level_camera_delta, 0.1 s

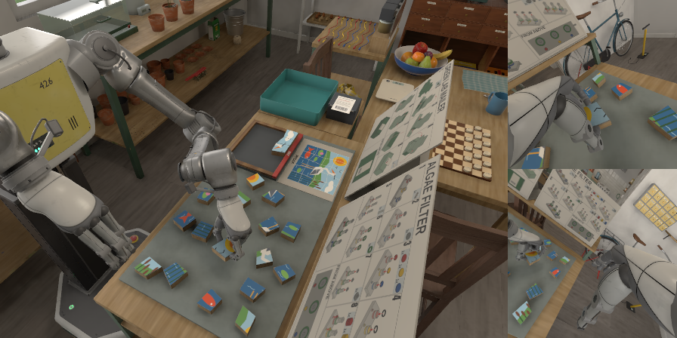R -271 493 320, 0 100 0, 89 0 -46, 104, tips 9 -10 133, 25 112 135, 7 113 135, -11 113 131. L -69 759 457, -22 96 -17, -63 0 78, 27, tips 15 -20 122, 17 -80 124, 7 -48 68, -11 -47 60. Base. Camera 835, 1 70 71, 100 -1 0

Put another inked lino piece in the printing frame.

R500500500500500500500 L510500526500520500485t500488498i502511497m500500500r500500500 B500500500
